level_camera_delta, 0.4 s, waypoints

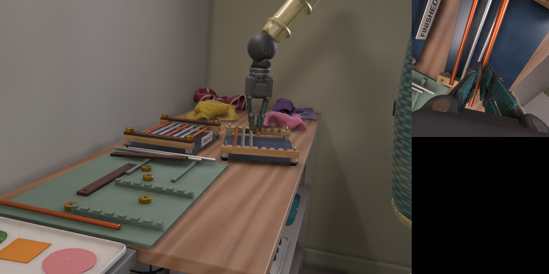R 166 266 1248, -1 100 -1, 100 1 -1, 10. Base. Camera 366, 1 24 97, 100 -5 0

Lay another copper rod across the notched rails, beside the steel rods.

R516515506501511499490 B500500500
